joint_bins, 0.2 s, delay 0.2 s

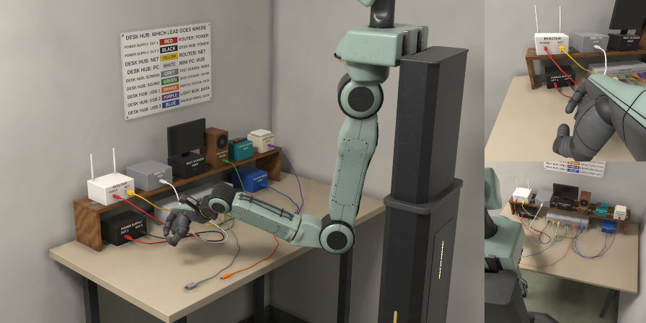R joints -30 1 111 -27 -68 78, 598 217 873, 38 41 -83, 79 -61 6, 13, tips 22 34 128, 23 79 131, 8 52 89, -14 48 79. Torso joints 645. Base. Camera -712 1601 1760, 56 -76 -32, -80 -59 0

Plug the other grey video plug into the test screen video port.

138 115 130 160 149 90 28 128 128 128 128 128 128 128 128 128 128 128 128 128 128 128 128
